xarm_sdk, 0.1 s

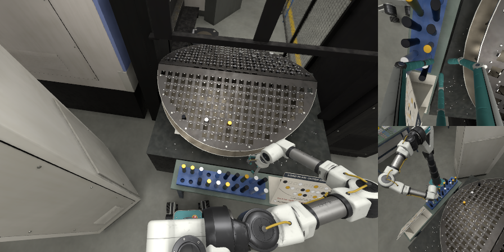R 351 -433 217, 5 -1 -100, 89 -45 5, 42, tips 0 -28 200, 24 14 200, -24 14 199. Base. Camera 39 -15 1365, 48 -1 -88, -4 -100 -1
arm.set_servo_cartesian([351.3, -433.0, 217.1, 177.1, -0.6, 63.1])
arm.set_gripper_position(206)
arm.move_thumb(0.0, -28.0, 199.6)
arm.move_index(23.7, 13.6, 199.8)
arm.move_middle(-23.6, 14.1, 199.1)
base.move(0.0, 0.0, 0.0)

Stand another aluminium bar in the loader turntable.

arm.set_servo_cartesian([304.0, -452.3, 189.7, 180.1, 0.1, 63.6])
arm.set_gripper_position(207)
arm.move_thumb(0.0, -28.0, 200.0)
arm.move_index(23.2, 14.3, 199.4)
arm.move_middle(-23.8, 14.3, 199.1)
base.move(-0.1, 0.1, 0.0)
